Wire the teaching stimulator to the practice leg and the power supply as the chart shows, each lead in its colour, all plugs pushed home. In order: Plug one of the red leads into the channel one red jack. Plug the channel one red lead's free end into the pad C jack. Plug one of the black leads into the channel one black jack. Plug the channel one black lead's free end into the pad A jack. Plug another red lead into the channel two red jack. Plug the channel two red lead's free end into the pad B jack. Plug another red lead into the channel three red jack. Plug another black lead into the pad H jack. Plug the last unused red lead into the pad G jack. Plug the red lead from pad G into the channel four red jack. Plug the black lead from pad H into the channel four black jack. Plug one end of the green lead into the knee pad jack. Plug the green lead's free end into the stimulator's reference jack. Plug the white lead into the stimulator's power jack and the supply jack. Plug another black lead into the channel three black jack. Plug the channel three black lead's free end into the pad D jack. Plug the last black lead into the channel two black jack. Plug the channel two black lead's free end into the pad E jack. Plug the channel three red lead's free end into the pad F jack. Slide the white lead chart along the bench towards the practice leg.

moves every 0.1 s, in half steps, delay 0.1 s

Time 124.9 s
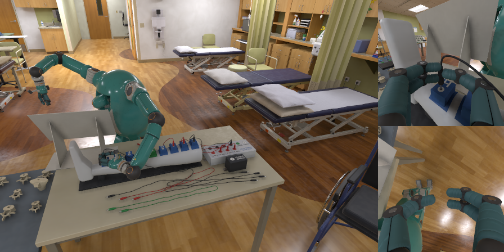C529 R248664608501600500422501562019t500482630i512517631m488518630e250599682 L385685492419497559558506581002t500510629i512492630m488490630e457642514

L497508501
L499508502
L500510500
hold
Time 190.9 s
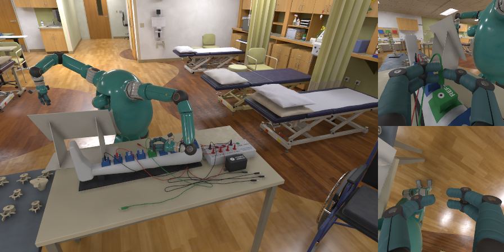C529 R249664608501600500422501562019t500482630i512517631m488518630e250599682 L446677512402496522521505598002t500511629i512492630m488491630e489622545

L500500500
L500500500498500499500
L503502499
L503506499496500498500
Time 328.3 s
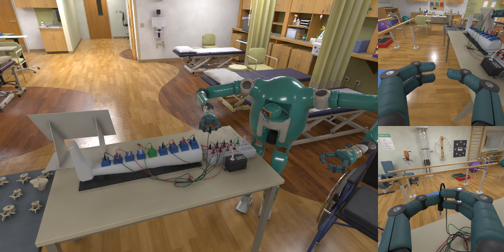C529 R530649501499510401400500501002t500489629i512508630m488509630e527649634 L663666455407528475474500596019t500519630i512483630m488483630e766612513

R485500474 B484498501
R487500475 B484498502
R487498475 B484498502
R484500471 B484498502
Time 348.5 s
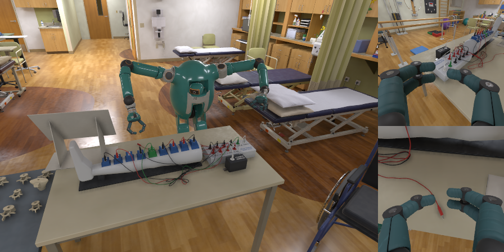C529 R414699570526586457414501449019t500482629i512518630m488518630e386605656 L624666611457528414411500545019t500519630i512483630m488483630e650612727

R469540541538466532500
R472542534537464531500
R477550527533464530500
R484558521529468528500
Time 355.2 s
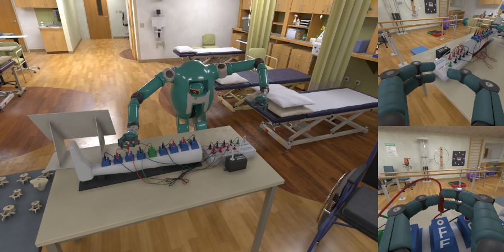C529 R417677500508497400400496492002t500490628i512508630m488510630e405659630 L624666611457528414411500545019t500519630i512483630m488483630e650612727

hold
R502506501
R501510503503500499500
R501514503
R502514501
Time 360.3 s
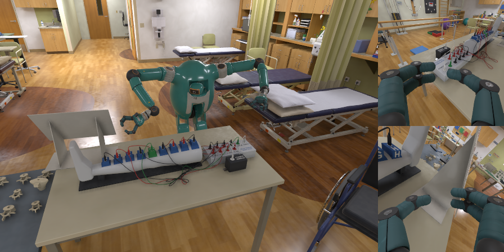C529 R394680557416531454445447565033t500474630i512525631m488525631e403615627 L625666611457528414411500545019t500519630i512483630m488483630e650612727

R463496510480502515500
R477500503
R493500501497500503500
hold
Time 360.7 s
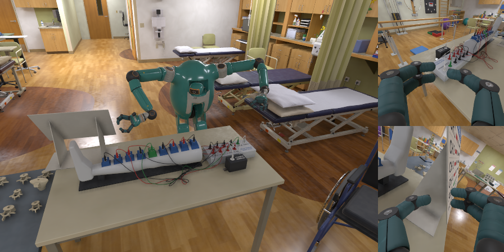C529 R386679561412515454453450573033t500474630i512525631m488525631e402617627 L624666611457528414411500545019t500519630i512483630m488483630e650612727

R501500498
R496500498
R481498494
R463496490
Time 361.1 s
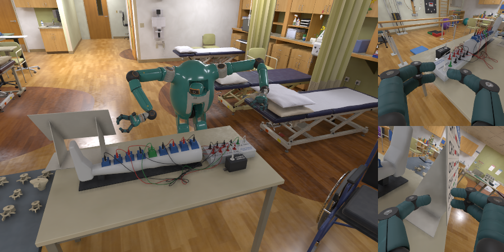C529 R386679561412515454454451574033t500474630i512525631m488525631e402617627 L624666611457528414411500545019t500519630i512483630m488483630e650612727

R451496487498502499500
R447498488
R455500489
R464500493499500502500
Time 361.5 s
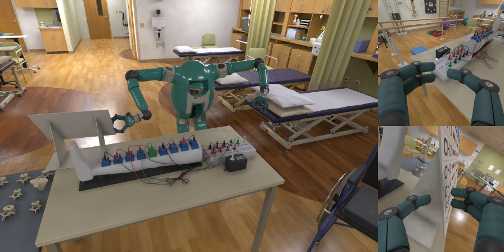C529 R376678558412514455454451574034t500474630i512525631m488525631e400617629 L624666611457528414411500545019t500519630i512483630m488483630e650612727

R480498496
hold
R500500500
Rt500506500i500495500m500495500
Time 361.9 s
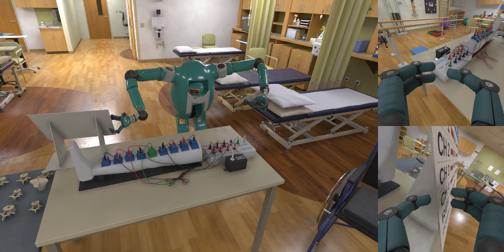C529 R371678557412514455455451575033t500474630i512525631m488525631e399617630 L624666611457528414411500545019t500519630i512483630m488483630e650612727

Rt500507500
Ri500494500m500494500
Ri500494500m500494500
Ri500494500m500494500
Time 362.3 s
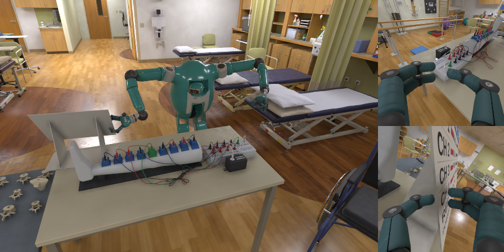C529 R371678557412514455455451575022t500480630i512519631m488519631e399617630 L624666611457528414411500545019t500519630i512483630m488483630e650612727

Rt500502500i500494500m500494500
Rt500503500i500494500m500494500
Rt500504499i500494499m500494499
Rt500504499i500494499m500494499
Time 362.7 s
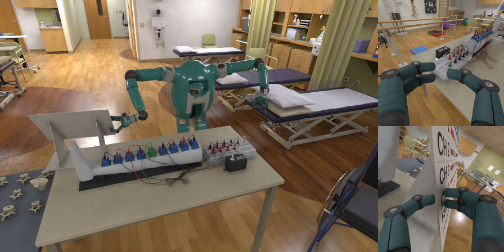C529 R371678557412514455455451575012t500483630i512512631m488512631e399617630 L624666611457528414411500545019t500519630i512483630m488483630e650612727

Rt500504500i500499500m500499500
Rt500504501i500501500m500501500
Rt500504500
Rt500505500
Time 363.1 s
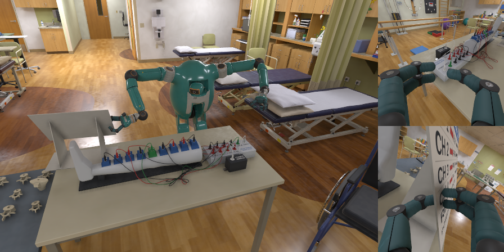C529 R371678557412514455455451575005t500488630i512510631m488510631e399617630 L624666611457528414411500545019t500519630i512483630m488483630e650612727

Rt500505500
Rt500505500
Rt500502497i500497498m500497498
Rt500508493i500490495m500490495
Rt500514488i500485491m500485491
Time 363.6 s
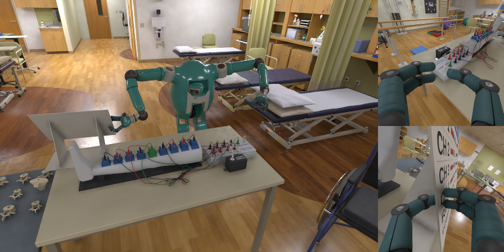C529 R371678557412514455455451575002t500492630i512511631m488511631e399617630 L624666611457528414411500545019t500519630i512483630m488483630e650612727

Rt500516488i500485491m500485491
Rt500516487
hold
hold
R511500500
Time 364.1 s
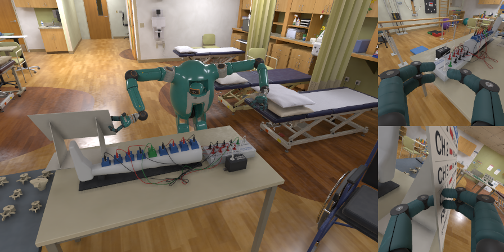C529 R371678557411513456455451575000t500492629i512510630m488509630e399617630 L624666611457528414411500545019t500519630i512483630m488483630e650612727

R520500504
R530500507
R534500508
R537498510
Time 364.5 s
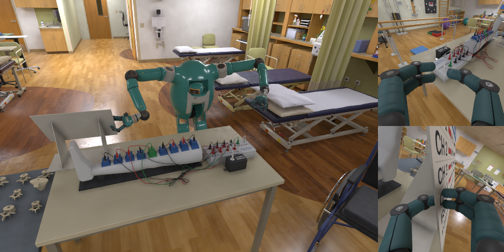C529 R375678558411513456455451575000t500493629i512509630m488509630e400617630 L624666611457528414411500545019t500519630i512483630m488483630e650612727

R537498510
R537498510
R537500510
R537500510
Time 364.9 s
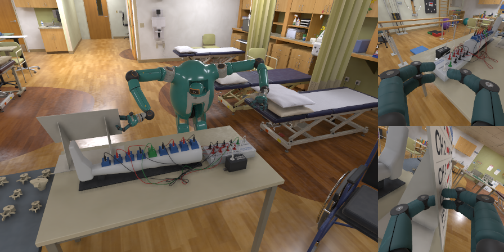C529 R383678560412513455455451575000t500493628i512509630m488509630e401618628 L624666611457528414411500545019t500519630i512483630m488483630e650612727

R535500509
R530500507
R522500505
R514500504
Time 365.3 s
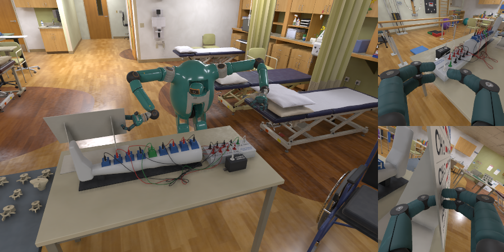C529 R391678562411513455455451575000t500493628i512509630m488509630e404618625 L624666611457528414411500545019t500519630i512483630m488483630e650612727

hold
hold
hold
R500500500501510498500
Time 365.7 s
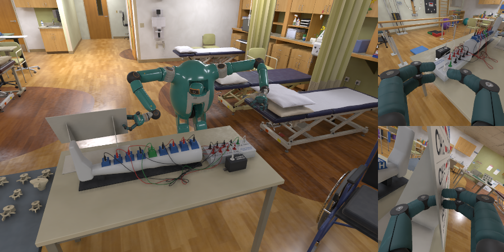C529 R392678563411513455455451575000t500493628i512509629m488509630e404618625 L624666611457528414411500545019t500519630i512483630m488483630e650612727

R500500500501522498500
R501500498501528498500t500515490i500487493m500485491e532506472
R501500498501530498500
R500500500501530498500e537502470
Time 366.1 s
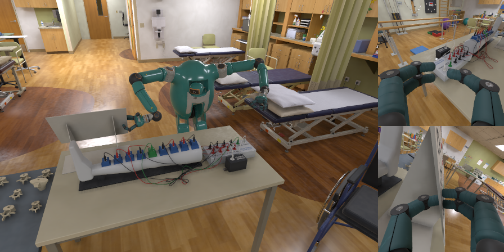C529 R392678563405513471468451581000t500493628i512508629m488509631e408620621 L624666611457528414411500545019t500519630i512483630m488483630e650612727

R497500503501528498500e538498473
R493500506501520498500m500485489
R489500506500514500500e511496494
R488502508500508500500e505496498
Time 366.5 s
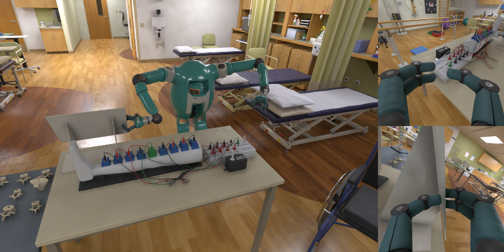C529 R391678564402514488482451585000t500494628i512509630m488509632e415620616 L625666611457528414411500545019t500519630i512483630m488483630e650612727

R491500505t500514490m500484487
R497500503
R497500501
hold
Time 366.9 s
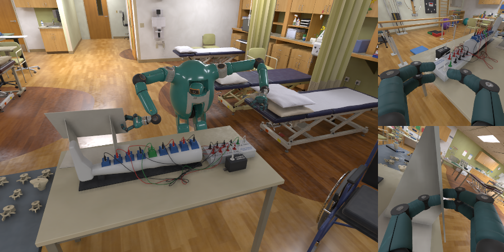C529 R389678565401514490484451586000t500494628i512508630m488509631e415620616 L624666611457528414411500545019t500519630i512483630m488483630e650612727

hold
Rt500511493i500490495m500488491
Rt500504498i500496499m500496498
Rt500499500i500501500m500501500
Rt500498500i500502500m500502500
Rt500497500i500503500m500503500
Rt500496500i500504500m500504500
Rt500486501i500512500m500511499
Rt500485500i500512500m500512499
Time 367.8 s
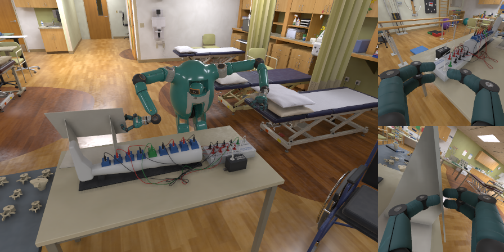C529 R389678565401514490484451586005t500490629i512512630m488512632e415620616 L624666611457528414411500545019t500519630i512483630m488483630e650612727

Rt500489500
Rt500495500i500504501
hold
hold
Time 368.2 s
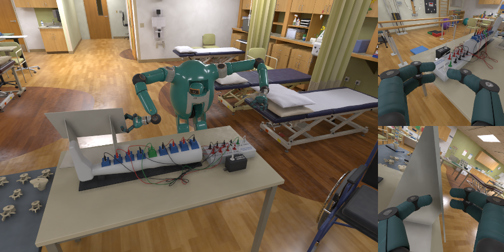C529 R389678565401514490484451586031t500476629i512523630m488524631e415620616 L624666611457528414411500545019t500519630i512483630m488483630e650612727

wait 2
R504500502500498500500
R522498505498494499500
R542496508498486499500
R562490508496474494500
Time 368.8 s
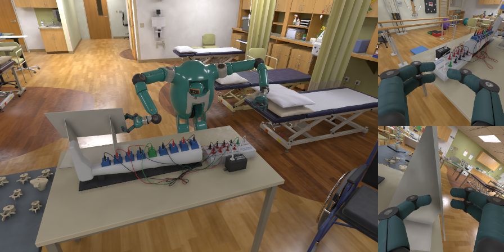C529 R391678565402514488482452586032t500475629i512523631m488524631e415619616 L624666611457528414411500545019t500519630i512483630m488483630e650612727

R574482506491464490500
R571472498488456484500
R559466491486452481500
R551462487482450481500
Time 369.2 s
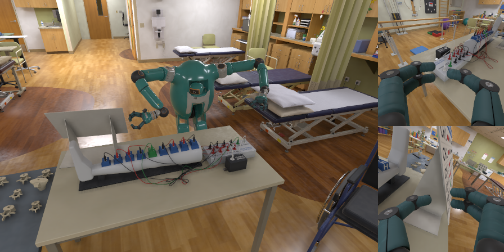C529 R406674565410520462457459580032t500475629i512523631m488524631e412614620 L625666611457528414411500545019t500519630i512483630m488483630e650612727

R549460487482448481500
R548456486481448483500
R547454488479448484500
R547456488478448486500
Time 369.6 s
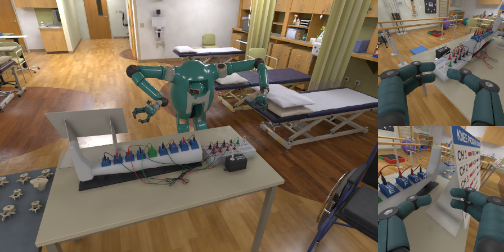C529 R418665562435524428424477561032t500475629i512523631m488524631e401607630 L624666611457528414411500545019t500519630i512483630m488483630e650612727

R547456488478448486500
R545458487479450489500
R540462489481456489500
R530470491484464491500
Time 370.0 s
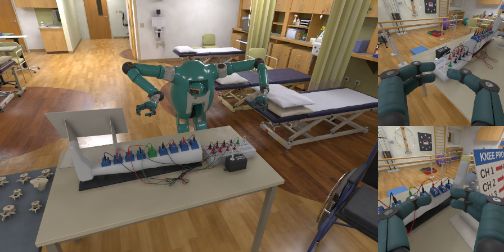C529 R429655559469515406405494530032t500475629i512523631m488524631e392606644 L624666611457528414411500545019t500519630i512483630m488483630e650612727

R523478493490472493500
R512488497495484498500
hold
hold
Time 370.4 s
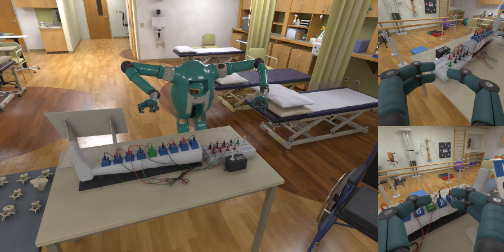C529 R435650558490508401401500510032t500475629i512523631m488524631e388606651 L624666611457528414411500545019t500519630i512483630m488483630e650612727

hold
hold
hold
hold
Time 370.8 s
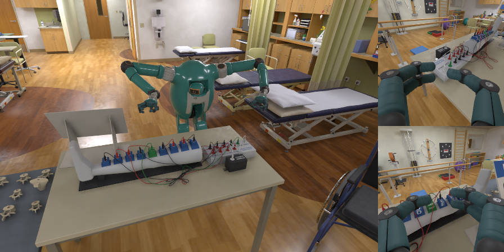C529 R435650558490508401400500510032t500475629i512523631m488524631e388606651 L624666611457528414411500545019t500519630i512483630m488483630e650612727

hold
hold
hold
hold
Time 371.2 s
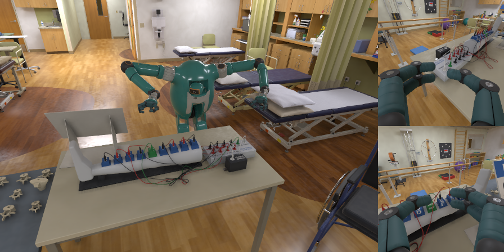C529 R435650558490508401401500510032t500475629i512523631m488524631e388606651 L624666611457528414411500545019t500519630i512483630m488483630e650612727

done
